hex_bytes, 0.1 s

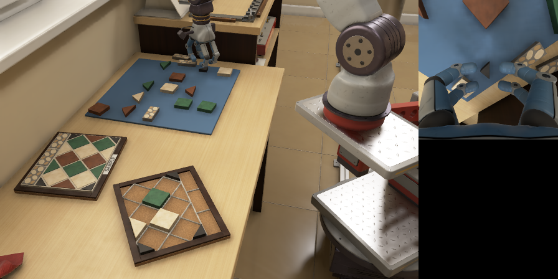R -27 630 1333, 1 100 -1, -56 1 83, 34, tips 19 -25 131, 18 25 131, -18 25 130, -18 -25 131. Base. Camera 670, 0 59 81, 100 0 0

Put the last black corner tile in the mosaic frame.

7F980A81B7FF7FF815BAC800800800800800800800800800800800800800800800
